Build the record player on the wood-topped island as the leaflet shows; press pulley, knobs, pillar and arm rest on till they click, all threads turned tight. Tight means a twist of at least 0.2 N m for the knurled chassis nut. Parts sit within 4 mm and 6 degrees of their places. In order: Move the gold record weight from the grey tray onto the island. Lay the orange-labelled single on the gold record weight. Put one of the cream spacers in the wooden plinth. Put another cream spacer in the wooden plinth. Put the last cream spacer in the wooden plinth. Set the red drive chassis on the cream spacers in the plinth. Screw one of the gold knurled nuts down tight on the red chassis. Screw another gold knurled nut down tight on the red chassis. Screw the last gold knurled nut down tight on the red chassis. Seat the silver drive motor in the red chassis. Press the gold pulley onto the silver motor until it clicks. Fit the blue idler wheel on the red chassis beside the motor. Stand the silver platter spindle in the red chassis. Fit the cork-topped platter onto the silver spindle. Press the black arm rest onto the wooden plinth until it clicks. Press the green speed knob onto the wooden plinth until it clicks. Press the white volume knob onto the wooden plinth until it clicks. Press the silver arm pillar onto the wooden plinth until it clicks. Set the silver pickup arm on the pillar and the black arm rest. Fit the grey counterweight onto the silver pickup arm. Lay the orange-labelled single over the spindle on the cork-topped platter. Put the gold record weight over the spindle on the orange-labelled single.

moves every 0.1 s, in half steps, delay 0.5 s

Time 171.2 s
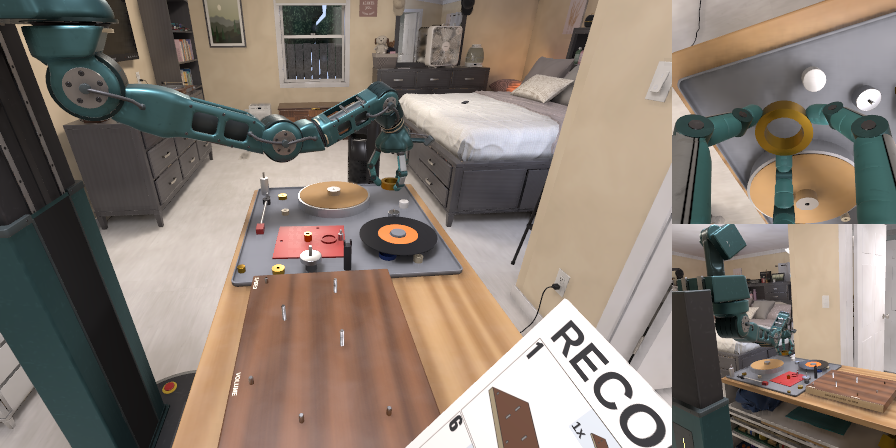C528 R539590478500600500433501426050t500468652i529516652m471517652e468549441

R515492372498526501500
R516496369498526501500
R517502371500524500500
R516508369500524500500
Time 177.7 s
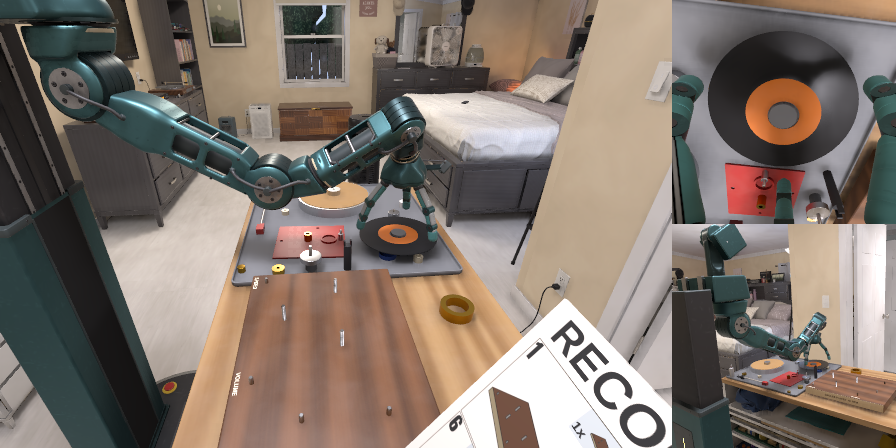C528 R535591422500600500466500406148t500411650i576544651m423544651e469561407

R500518500t500505504i498499501m502499501
R501536502t500503502
R498544501t500506504i493496505m507496505
R500536500t500502502i497498501m503498502
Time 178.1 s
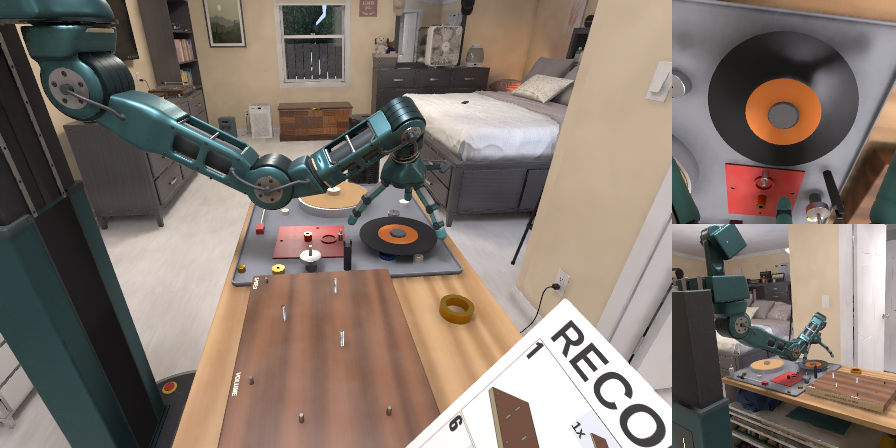C528 R535591422500600500466500406148t500392635i594554638m406554638e469561407

R500526500t500502502i496498503m505497504
R500512500t500498499i501500499m500500499
Rt500501501i496498502m503498502
Rt500506503i490494505m509495505
R500500500t500500501i501501499m499501499
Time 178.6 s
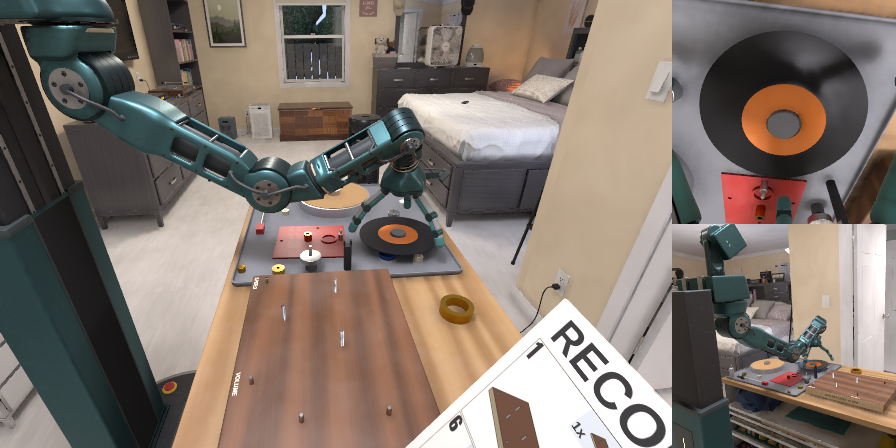C528 R535596422500600500466500406148t500395638i592553639m408553639e468563408

hold
Rt500499500i501501500m500500501
Rt500506504i496498503m504498503
Ri495497504m505497504
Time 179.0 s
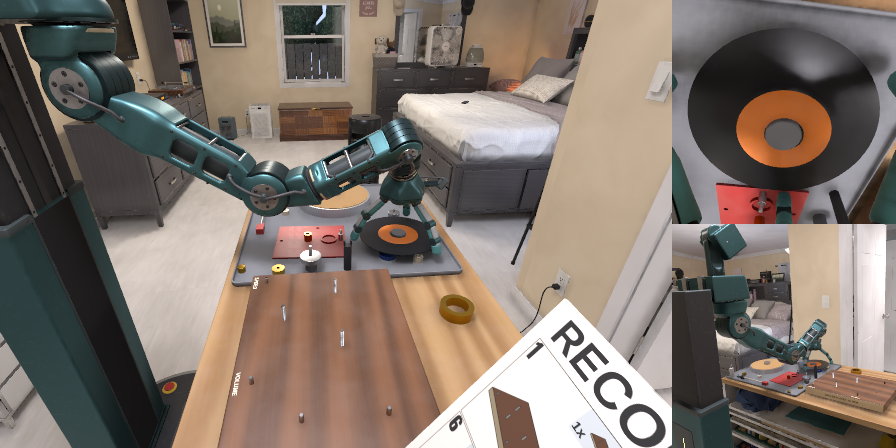C528 R535600422500600500466500406148t500396639i589551641m412551641e467565408

Rt500505504i496498504m505497504
Rt500503503i496498503m504497503
Rt500503502i495497503m504497503
Rt500504503i494497504m505497504
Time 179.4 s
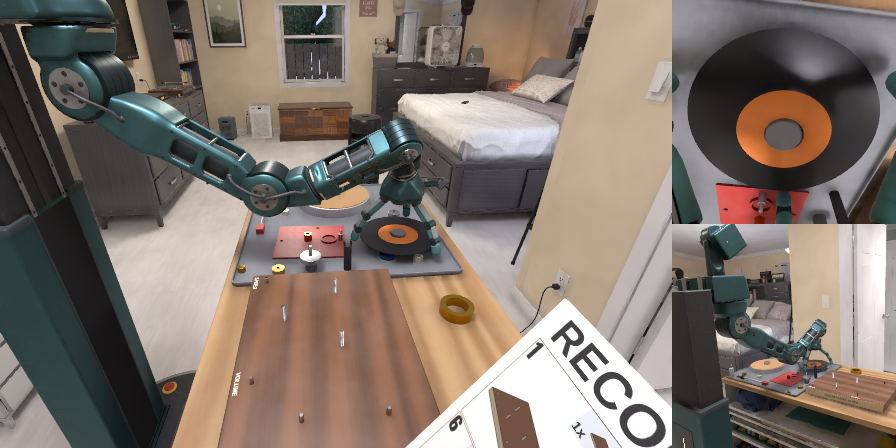C528 R535600422500600500466500406148t500397640i588551642m412551642e467565408

Rt500501500i499499501m501499501
Rt500503501i496498502m505497502
hold
R500498500
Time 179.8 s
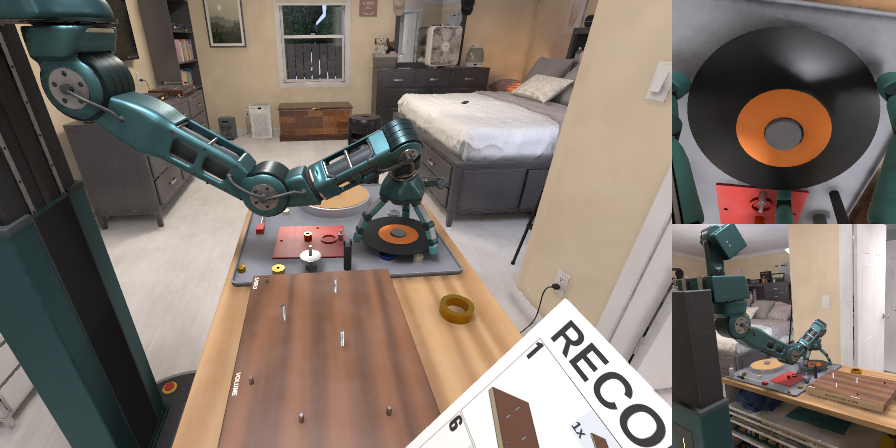C528 R535600422500600500466500406148t500404645i582548646m418547647e467565408

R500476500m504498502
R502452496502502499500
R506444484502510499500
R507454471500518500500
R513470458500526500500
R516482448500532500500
